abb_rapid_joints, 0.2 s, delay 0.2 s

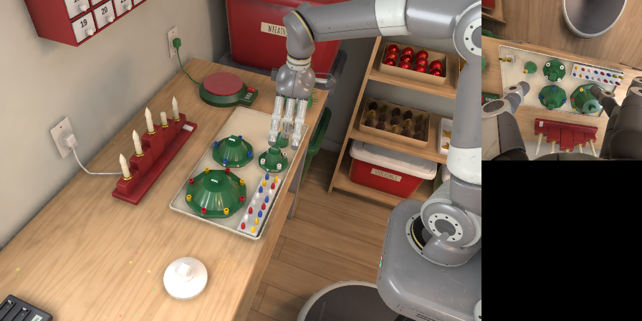R joints 24 11 0 105 -21 76 -145, 500 -194 228, 0 0 -100, -17 99 0, 117, tips 0 -74 176, 30 124 158, 0 66 178, -30 124 158. Torso joints 743. Camera 322 626 896, 26 -65 -72, -92 -40 3
MoveAbsJ [24.2,10.8,0.4,105.2,-21.4,75.8,-144.9], vmax, fine, tool0;
g_MoveTo 116.5;
Set_thumb [0.0,-73.9,176.2];
Set_index [30.3,123.7,157.9];
Set_middle [0.0,65.9,178.2];
Set_ring [-30.3,123.8,157.9];
Set_torso [743.0];

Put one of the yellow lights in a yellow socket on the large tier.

MoveAbsJ [24.0,12.0,2.3,110.2,-18.9,67.8,-150.3], vmax, fine, tool0;
g_MoveTo 87.5;
Set_thumb [0.0,-61.8,176.3];
Set_index [30.3,124.8,157.2];
Set_middle [0.0,46.3,178.0];
Set_ring [-30.3,124.8,157.2];
